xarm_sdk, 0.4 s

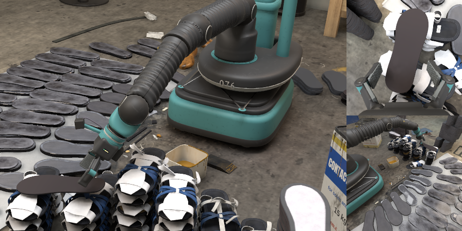R 927 -136 192, 36 -46 -81, -87 -49 -11, 96. Camera 2061 568 1044, -83 -33 -44, -40 91 6
arm.set_servo_cartesian([927.2, -136.5, 192.5, -172.6, -34.9, -65.0])
arm.set_gripper_position(850)

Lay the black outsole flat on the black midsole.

arm.set_servo_cartesian([933.5, -129.0, 170.1, -172.2, -34.6, -64.6])
